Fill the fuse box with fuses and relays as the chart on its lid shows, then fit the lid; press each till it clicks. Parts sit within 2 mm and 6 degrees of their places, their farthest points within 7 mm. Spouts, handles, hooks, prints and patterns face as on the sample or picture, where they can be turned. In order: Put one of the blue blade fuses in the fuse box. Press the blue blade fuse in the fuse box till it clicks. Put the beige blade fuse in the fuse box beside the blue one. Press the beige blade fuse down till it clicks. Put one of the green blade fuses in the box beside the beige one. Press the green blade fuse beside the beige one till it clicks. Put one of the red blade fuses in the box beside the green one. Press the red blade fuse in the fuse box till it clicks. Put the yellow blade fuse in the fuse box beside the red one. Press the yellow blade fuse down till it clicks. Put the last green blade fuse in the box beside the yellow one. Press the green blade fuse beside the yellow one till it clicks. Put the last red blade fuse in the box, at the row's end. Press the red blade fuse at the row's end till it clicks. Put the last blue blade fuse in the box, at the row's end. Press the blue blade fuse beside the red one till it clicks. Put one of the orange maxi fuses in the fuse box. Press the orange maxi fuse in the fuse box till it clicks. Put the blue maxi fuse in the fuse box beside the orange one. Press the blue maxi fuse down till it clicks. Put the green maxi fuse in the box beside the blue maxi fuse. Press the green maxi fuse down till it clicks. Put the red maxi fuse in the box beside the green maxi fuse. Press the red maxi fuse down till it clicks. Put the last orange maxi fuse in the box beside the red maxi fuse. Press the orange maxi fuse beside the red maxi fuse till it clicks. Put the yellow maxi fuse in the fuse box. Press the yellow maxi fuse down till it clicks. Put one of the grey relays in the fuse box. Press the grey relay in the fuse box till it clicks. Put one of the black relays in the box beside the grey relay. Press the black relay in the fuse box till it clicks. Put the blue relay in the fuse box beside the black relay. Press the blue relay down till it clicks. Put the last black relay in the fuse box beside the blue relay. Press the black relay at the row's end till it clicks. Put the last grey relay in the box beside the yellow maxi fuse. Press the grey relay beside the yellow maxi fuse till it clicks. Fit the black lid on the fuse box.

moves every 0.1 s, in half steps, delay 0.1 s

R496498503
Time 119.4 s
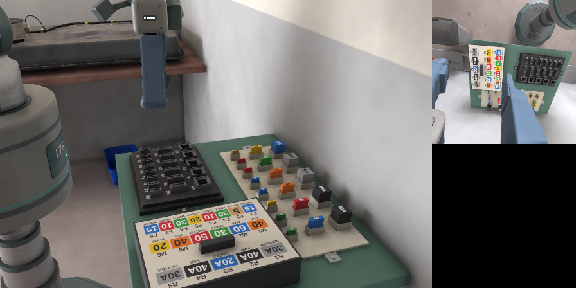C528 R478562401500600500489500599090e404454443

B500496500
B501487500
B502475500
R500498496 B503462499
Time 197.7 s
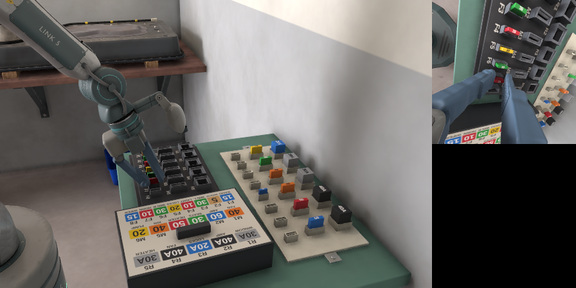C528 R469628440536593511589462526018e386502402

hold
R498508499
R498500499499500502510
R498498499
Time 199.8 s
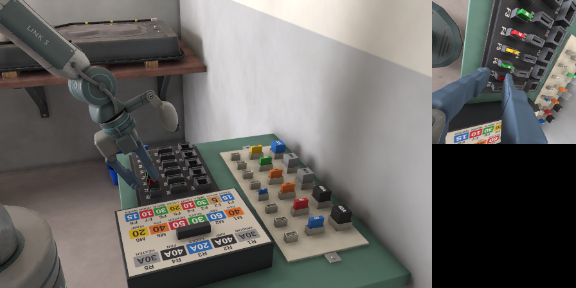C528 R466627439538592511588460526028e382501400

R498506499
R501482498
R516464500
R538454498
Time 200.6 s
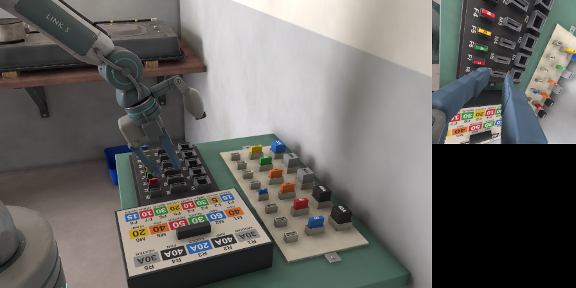C528 R482618438535593511589463526028e386502401

R612494494
R610498493500500500500
R610504493
R612508494
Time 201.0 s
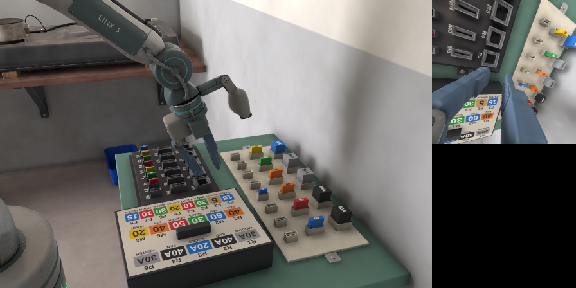C528 R505618437533594511590465526028e405505406

R612516494
R606522493500500500500
R585530494
R561532496
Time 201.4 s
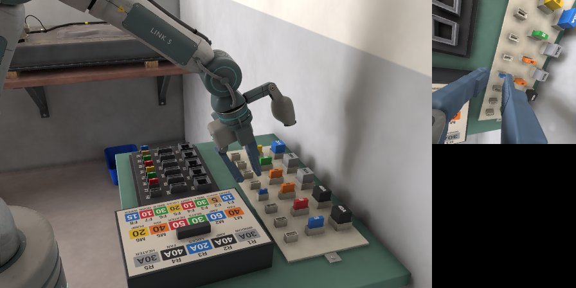C528 R527622436532594511590466526028e424512409

R532526499
R512516499
hold
hold
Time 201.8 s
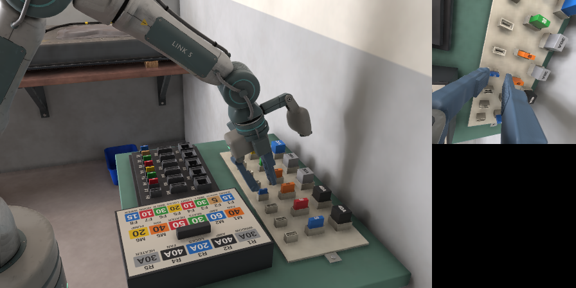C528 R534627436533594511590466526028e433517411

hold
hold
R497510501498502499500
R496522500
R493528501
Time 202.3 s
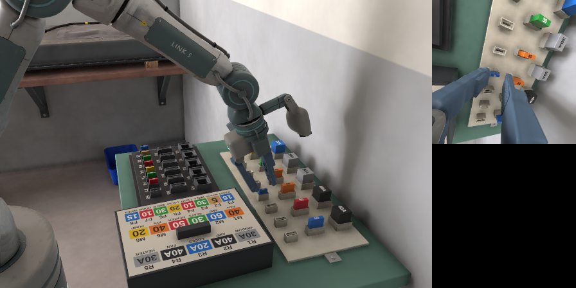C528 R534628436533594510590465526028e433517411

R494520499
R496510500
hold
R498500499
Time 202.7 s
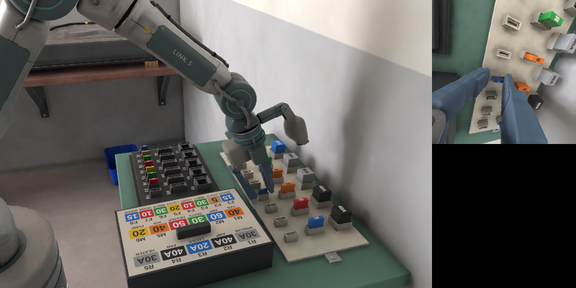C528 R533632436533594510590465526028e435518411

R498498499500500500472
R498498499
hold
hold
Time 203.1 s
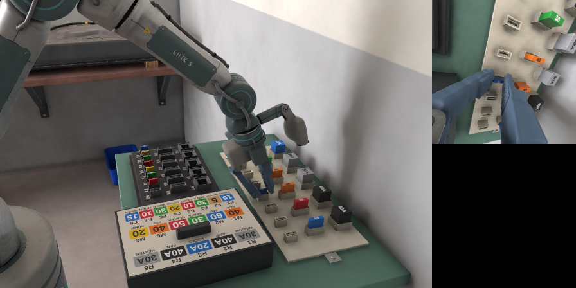C528 R533633436533594509590465526019e435518411

hold
hold
R498478499
R496460498
R483454498
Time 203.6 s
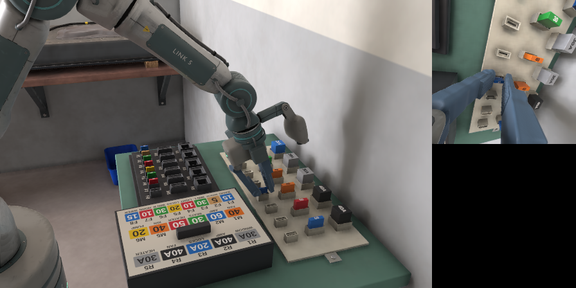C528 R533631436533594510590465526019e434518411

R467464498
R440472497
R416476496
R398482495501500498500
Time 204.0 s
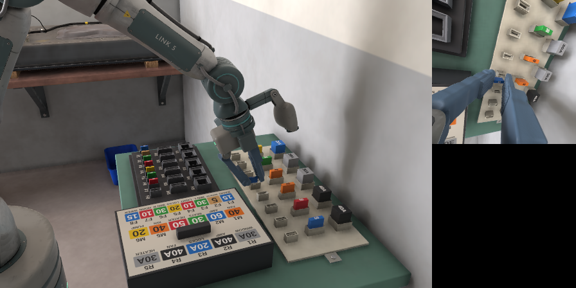C528 R525624435534594510590465526019e426513410

R394488495
R395494496
R395496496
R395498496500500500500
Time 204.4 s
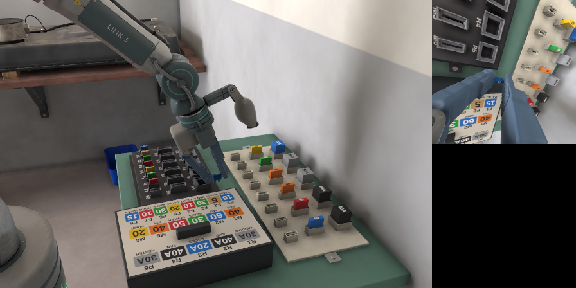C528 R504622435535593510590463526019e409506407

R394498495
R394502495
R401506494
R418508497
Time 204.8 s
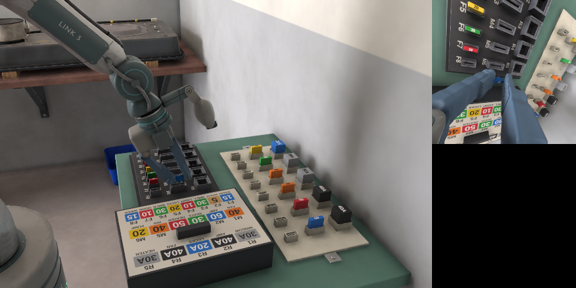C528 R482622434536593510589463526019e392502403

R440508497500498500500
R464508499
R482506499
R493502501
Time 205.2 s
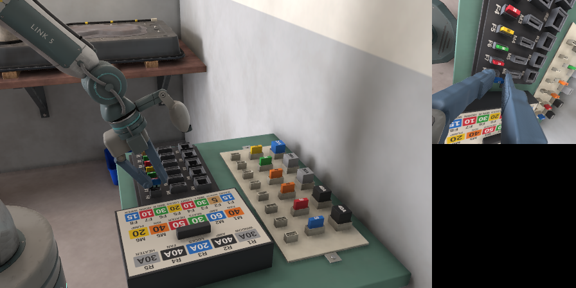C528 R472624433536593510589463526019e383501400

hold
hold
hold
R499500497
R499504497
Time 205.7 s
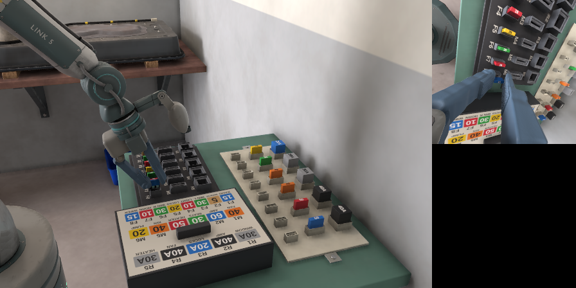C528 R471625433536593510589463526019e383501400

R498512499
R498518499
R498526499
R496528498
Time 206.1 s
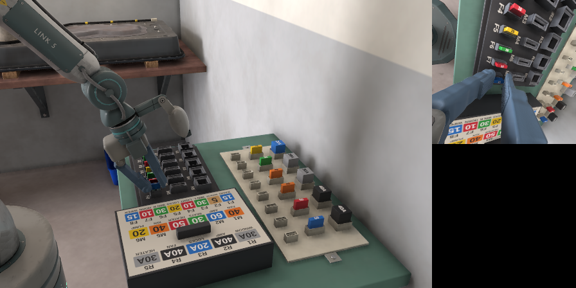C528 R471627433536593510589463526019e385502401

R498530499
hold
R500498500501500498500
hold
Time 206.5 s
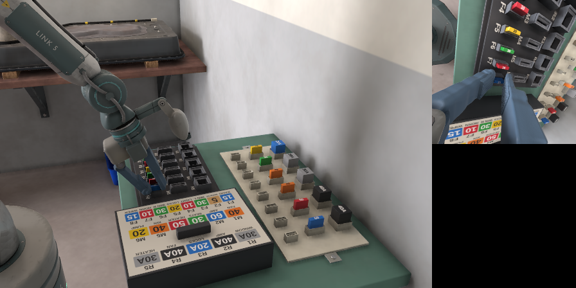C528 R471629433536593510589463526019e386502401

hold
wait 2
R500500500498500499500
R500500500498500499510
R500500500500500500509
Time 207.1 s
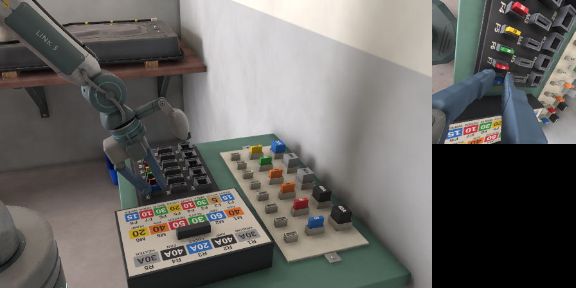C528 R471629433536593510589463526019e386502401

hold
hold
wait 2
R498496499
R498494499
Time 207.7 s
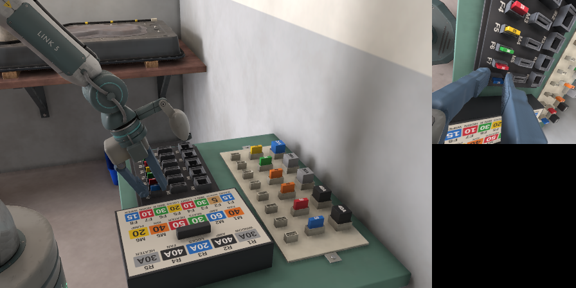C528 R471629433536593510589463526028e386502401

R498482499
R498470499
R487476495
R475490491
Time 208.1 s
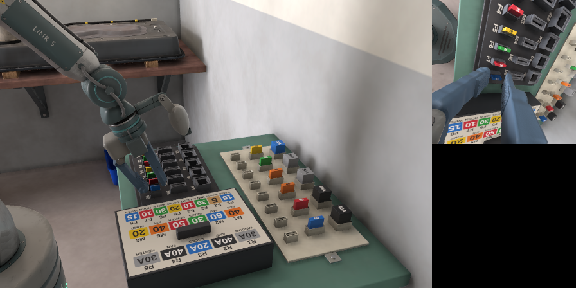C528 R471625433536593510589463526028e384502400

R477502492
R488506496
R497514501
R497520501
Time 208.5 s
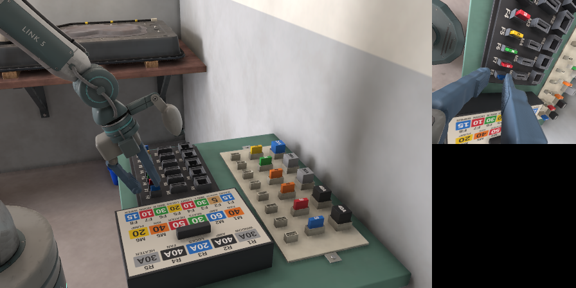C528 R468626432536593510589463526028e380501399

R498522499
R498530499
R498532499
hold
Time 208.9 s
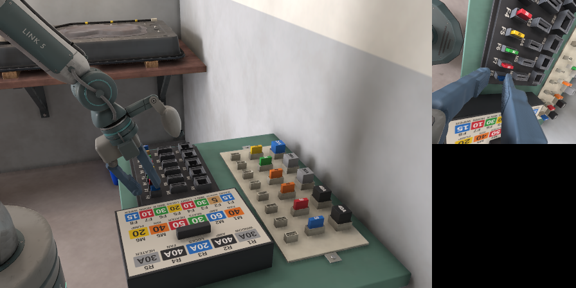C528 R468627432538592511588461526028e382501399

R498532499497500505500
hold
hold
R498506499
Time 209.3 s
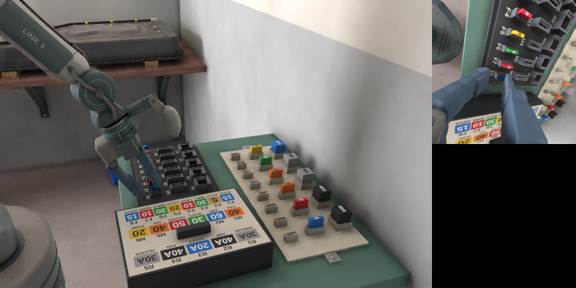C528 R468627432538592510588461526028e381501399

R500482500499500506511
R512472504498496504500
R525470509499488502500
R537480511499476502500
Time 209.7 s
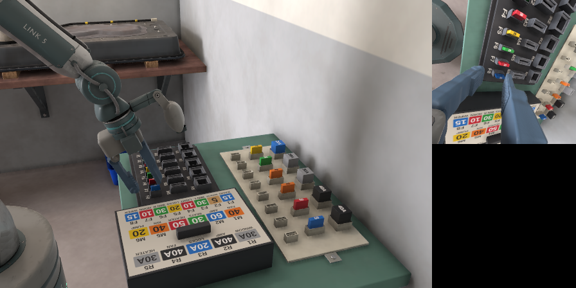C528 R470623433535593510589463528039e380502399

R544488515500466504500
R546492516499454506500
R546494516497442505500
R544496515497430505500
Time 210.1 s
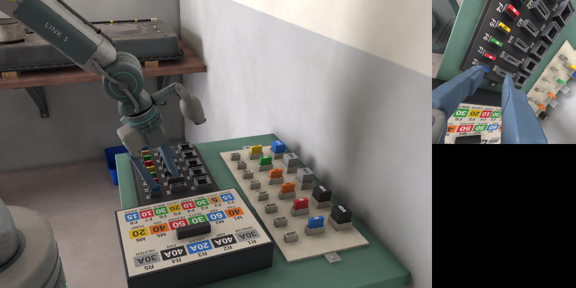C528 R479621436528594518579467551039e388502401

R543496517494422506500
R544498515493418505500
R544498515494418503500
R543500512494420503500
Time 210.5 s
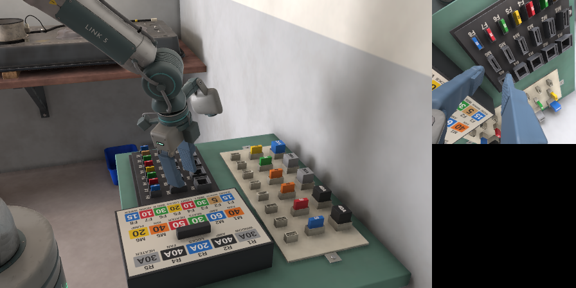C528 R488621439512596524542473586039e403504404

R543500512492420502500
R543500512491420500500
R546500511492420498500
R546500511492420498500
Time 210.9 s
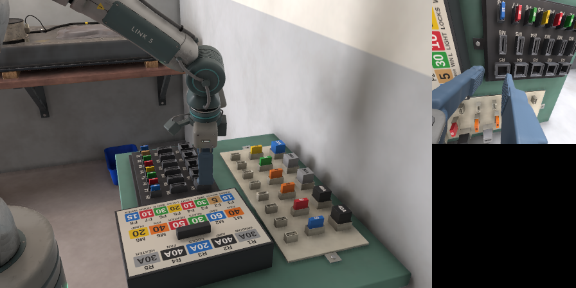C528 R498622441498598521489478597039e418509408

R547502509490420497500
R547502509492420493500
R547502509492420493500
R547502509495420493500
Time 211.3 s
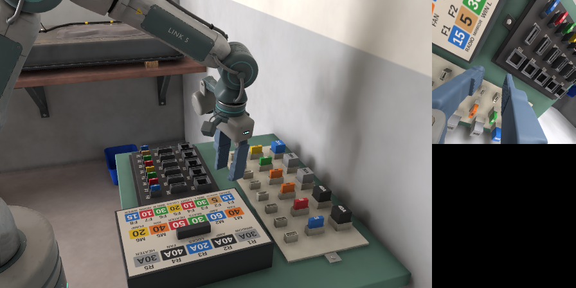C528 R508622444491599512438485577039e430515412

R549502510495420493500
R551502511496420491500
R550504513497422489500
R551504511499426490500
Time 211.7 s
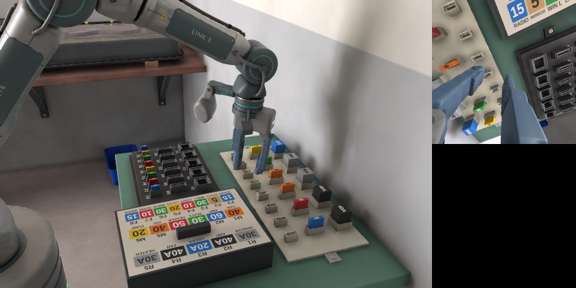C528 R518623446492600503405492531039e438522417

R549504510500430491500
R548504512500440491500
R548506512502452492500
R548508512501466494500
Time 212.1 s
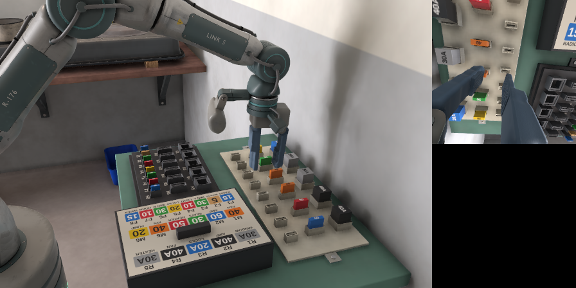C528 R528625449497600500401498485039e444527420

R544510510500476496500
R527508508
R514506503501496498500
hold
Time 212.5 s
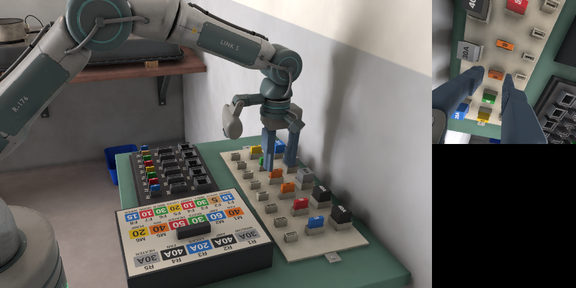C528 R536627451499600500404499471039e450533422

hold
hold
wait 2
R495500502500502500500
R492506502
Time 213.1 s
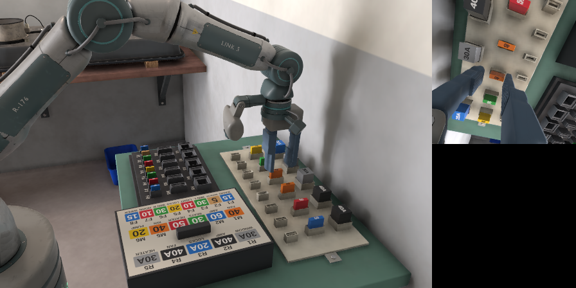C528 R536627451500600500404500471039e451533422

R493514501500502500500
R496520498
R501522498
R503516499
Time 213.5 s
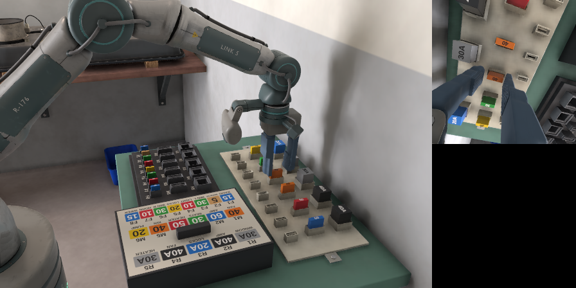C528 R536631451500600500404500472039e451533422

R500506500
R498500499
R498498499500500500461
hold
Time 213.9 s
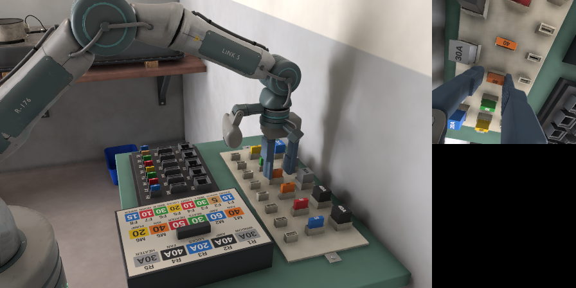C528 R536633452500600500404500472039e452534423

hold
hold
hold
hold
R498472499
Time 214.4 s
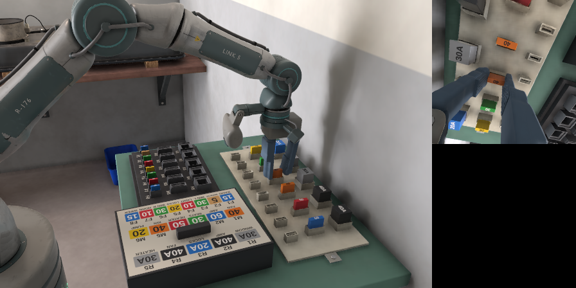C528 R536633452500600500404500472030e452535423

R496448500
R482444504
R467460512
R439472524
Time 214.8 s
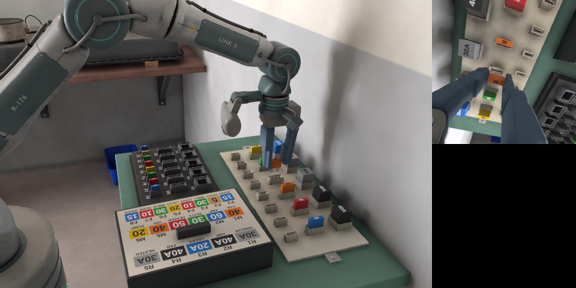C528 R534625452500600500404500472030e449532422

R416476534
R399482541
R396486542
R396490542
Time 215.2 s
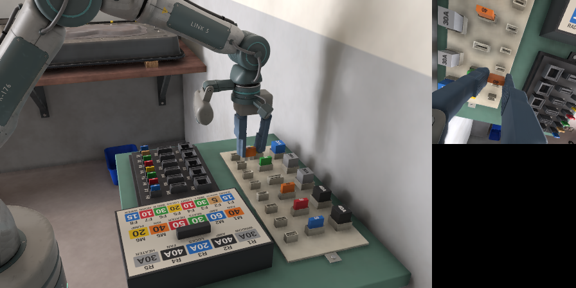C528 R517621460500600500404500472030e438523423

R396492542501500503500
R396496542
R396496542
R396498542
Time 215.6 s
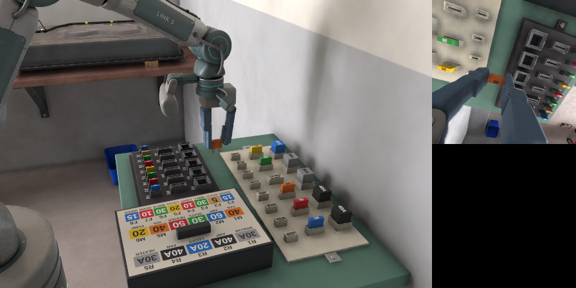C528 R496620468500600500404500472030e424515424

R396500542501500503500
R396502542
R399504541
R413506535
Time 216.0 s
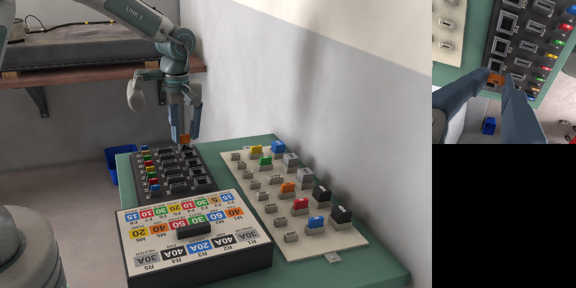C528 R475621477499600500404499472030e413510424

R432506525
R460506515
R480504507
R493502501
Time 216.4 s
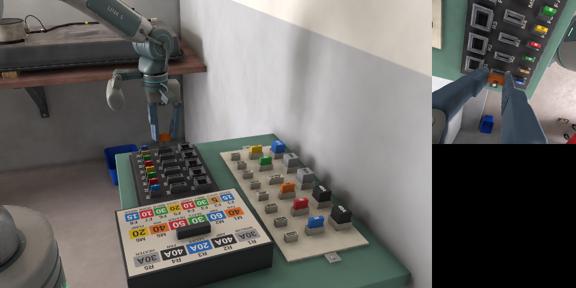C528 R463623482499600500404499472030e407508425

hold
hold
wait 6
R500498496
R501500494
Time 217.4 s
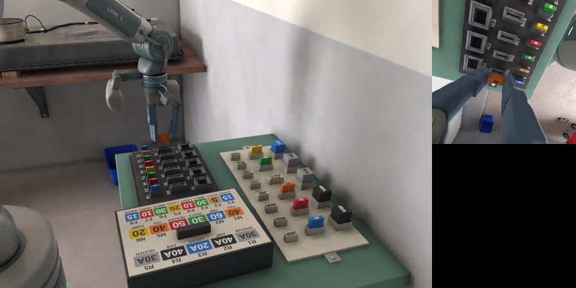C528 R463623482498600500404499472030e407508425

R500504496
R499508497
R498516499
R499524497
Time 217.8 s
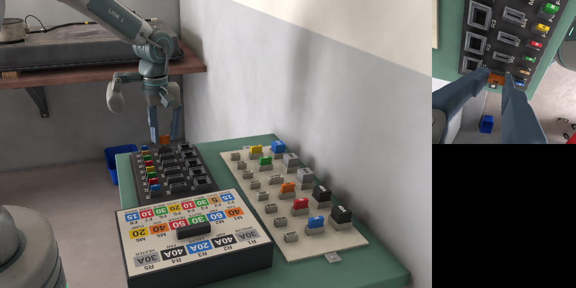C528 R463625482498600500404499472030e407509425

R499528497499500502500
R497528496
R496530498498500504500
R496534498497500505500
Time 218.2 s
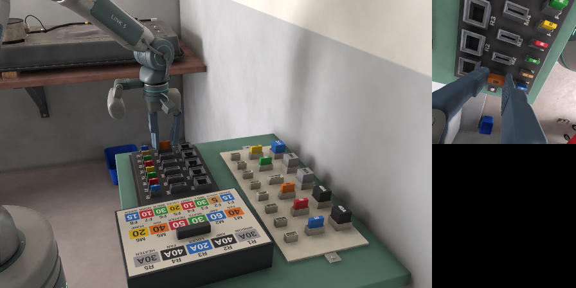C528 R463629482499600500404499472030e409510427

R496534498
hold
R500500500500500500500
hold
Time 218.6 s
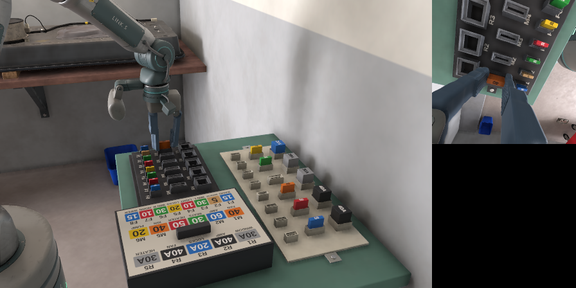C528 R463629482498600500404498472030e410510428

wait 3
R498498499
R498496499
hold
R498496499501500498500
R498496499502500496510
R498496499500500496509
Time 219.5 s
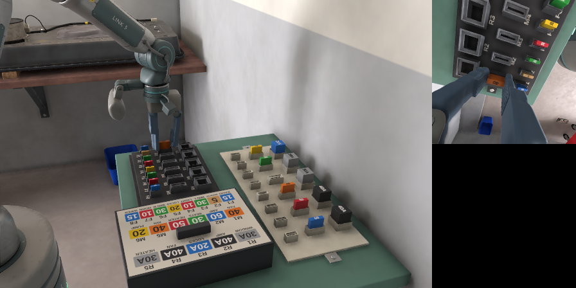C528 R463629482498600500404498472030e410510427

hold
hold
hold
hold
R497454496
